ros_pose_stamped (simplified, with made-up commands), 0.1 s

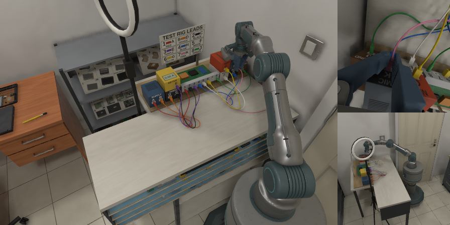R 688 -333 100, 2 -6 -100, 3 100 -6, 10. Base. Camera -95 472 873, 63 -27 -73, -45 -89 -6
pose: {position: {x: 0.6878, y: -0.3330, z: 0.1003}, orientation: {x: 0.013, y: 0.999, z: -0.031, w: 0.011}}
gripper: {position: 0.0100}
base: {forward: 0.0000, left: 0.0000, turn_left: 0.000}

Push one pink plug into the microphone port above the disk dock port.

pose: {position: {x: 0.6876, y: -0.3329, z: 0.1003}, orientation: {x: 0.012, y: 0.999, z: -0.031, w: 0.015}}
gripper: {position: 0.0000}
base: {forward: 0.0001, left: 0.0000, turn_left: 0.000}
